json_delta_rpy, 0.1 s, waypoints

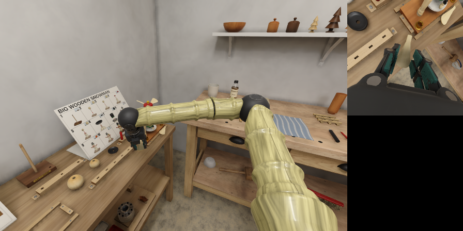R 753 -217 911, 38 -22 -90, -35 -93 8, 36. Base. Head -31 28. Camera 128 -47 1412, 76 -45 -48, -51 -86 0

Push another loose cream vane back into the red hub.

{"arm": {"position": {"x": 12.8, "y": -40.1, "z": 25.2}, "rotation": {"roll": -4.3, "pitch": 0.7, "yaw": 12.4}, "grip": 0.00}, "base": {"forward": -0.1, "left": 0.0, "turn_left": 0.0}, "head": {"pan": 0.1, "tilt": 0.0}}
